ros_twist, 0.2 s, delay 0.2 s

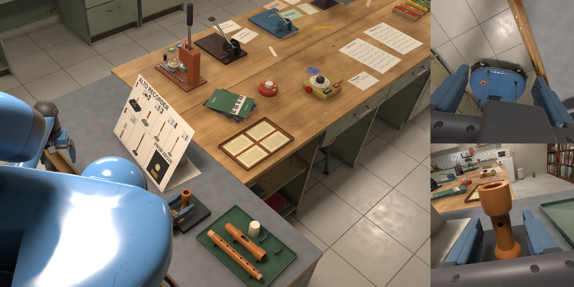R 526 -392 76, 60 -80 -4, -80 -60 0, 58. L 636 54 219, 0 0 -100, 0 -100 0, 94. Base. Camera -480 -320 1409, 70 -12 -71, -10 -99 6

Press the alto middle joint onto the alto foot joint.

right_twist: {linear: {x: -0.070, y: 0.046, z: 0.018}, angular: {x: 0.17, y: -0.39, z: -0.39}}
right_gripper: {position: 0.058}
left_twist: {linear: {x: 0.000, y: 0.000, z: 0.000}, angular: {x: 0.00, y: 0.00, z: 0.00}}
left_gripper: {position: 0.094}
cmd_vel: {linear: {x: 0.000, y: 0.000}, angular: {z: 0.00}}
